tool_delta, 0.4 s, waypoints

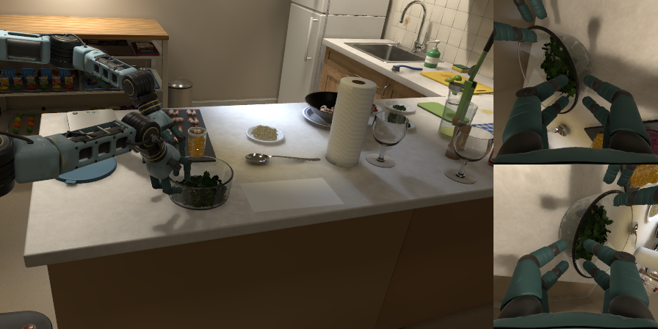R -127 572 946, 30 82 49, 43 -57 70, 22, tips 19 -19 131, 19 19 131, -19 19 131, -19 -19 131. L -157 573 1074, 48 82 -31, -70 57 43, 21, tips 19 19 131, 19 -19 131, -19 -19 131, -19 18 131. Base. Camera 1570, 4 47 88, 100 -9 0

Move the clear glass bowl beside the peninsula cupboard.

R501489522500500500499t500501500i500500500m500500500r500500500 L500511522500500500501t500500500i500500500m500500500r500500500 B500500500
